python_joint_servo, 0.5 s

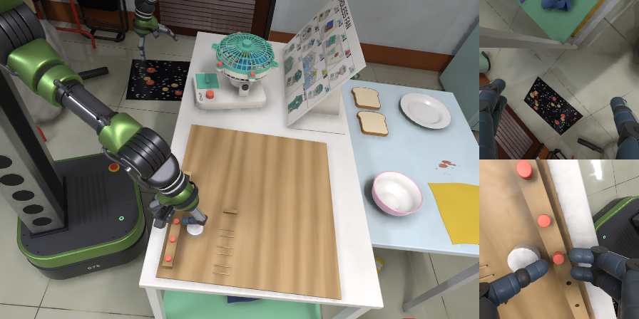R joints 51 -8 85 13 -42 158, 321 -497 831, -4 3 -100, -80 59 5, 23, tips 0 -21 130, 12 19 131, -12 19 131. L joints 14 1 62 0 -80 1, 420 307 749, 37 11 -92, -89 -25 -39, 126, tips 0 75 145, 12 -74 147, -12 -74 147. Torso joints 806. Base. Camera 258 -885 1578, 28 55 -79, 94 -32 11
right.servo_j([0.897, -0.144, 1.488, 0.235, -0.728, 2.753])
right.gripper.move(0.023)
right.move_thumb(0.000, -0.021, 0.130)
right.move_index(0.012, 0.019, 0.131)
right.move_middle(-0.012, 0.019, 0.131)
left.servo_j([0.246, 0.011, 1.084, 0.006, -1.396, 0.025])
left.gripper.move(0.126)
left.move_thumb(0.000, 0.075, 0.145)
left.move_index(0.012, -0.074, 0.147)
left.move_middle(-0.012, -0.074, 0.147)
torso.move(0.806)
base.move(0.000, 0.000, 0.000)

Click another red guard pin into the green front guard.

right.servo_j([0.899, -0.138, 1.463, 0.242, -0.708, 2.743])
right.gripper.move(0.015)
right.move_thumb(0.000, -0.016, 0.130)
right.move_index(0.012, 0.015, 0.131)
right.move_middle(-0.012, 0.015, 0.131)
left.servo_j([0.246, 0.011, 1.084, 0.005, -1.396, 0.026])
